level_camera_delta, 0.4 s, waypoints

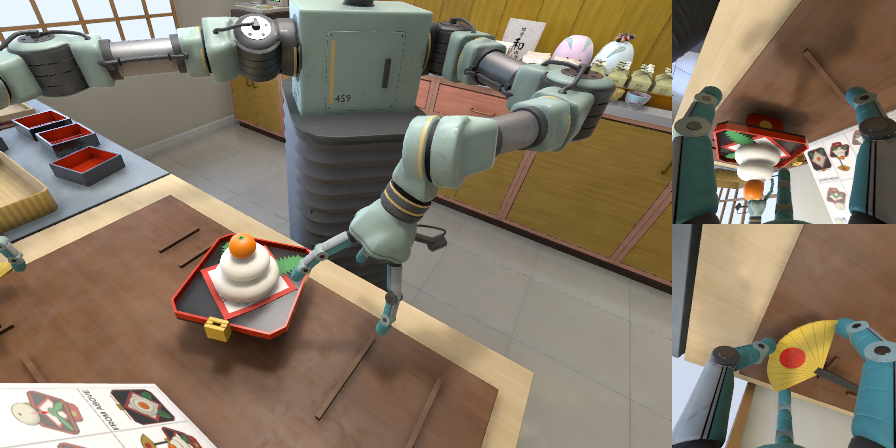R -596 446 377, 0 100 0, 79 0 -62, 88, tips 0 -19 147, 59 35 146, -59 35 146. L 39 391 338, -37 93 -6, 59 19 -79, 142, tips 0 82 146, 71 -41 147, -71 -41 146. Base. Camera 515, 3 63 78, 100 -5 0

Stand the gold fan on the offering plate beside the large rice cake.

R516469493500430500485t500511495i495492501m505492501 L500500500500500500499t500500500i500500500m499499500 B500500500
